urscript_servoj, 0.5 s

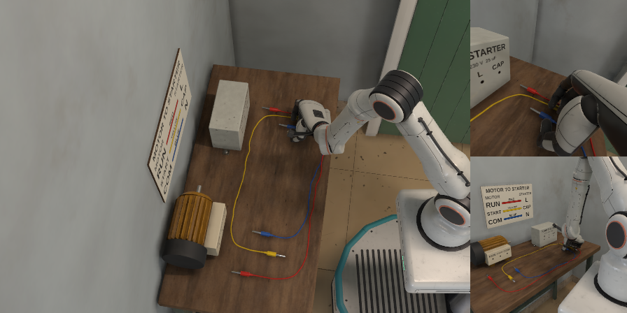R joints 39 40 125 52 -42 29, 486 -421 14, 39 -14 -91, -8 -99 12, 14, tips 24 42 154, 25 91 156, 9 62 105, -14 57 94, -31 55 85. Torso joints 575. Base. Camera 550 621 1848, 6 -45 -89, -100 -2 -6
servoj([0.6735, 0.6906, 2.1768, 0.9074, -0.7354, 0.5029])
rq_move(229)
set_thumb([0.024, 0.042, 0.154])
set_index([0.025, 0.091, 0.156])
set_middle([0.009, 0.062, 0.105])
set_ring([-0.014, 0.057, 0.094])
set_little([-0.031, 0.055, 0.085])
set_torso([0.575])
set_base([0.000, 0.000, 0.0000])

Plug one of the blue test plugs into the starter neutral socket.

servoj([0.6715, 0.7204, 2.1672, 0.9022, -0.7593, 0.5270])
set_thumb([0.025, 0.041, 0.155])
set_index([0.025, 0.092, 0.156])
set_middle([0.009, 0.062, 0.106])
set_little([-0.030, 0.055, 0.085])
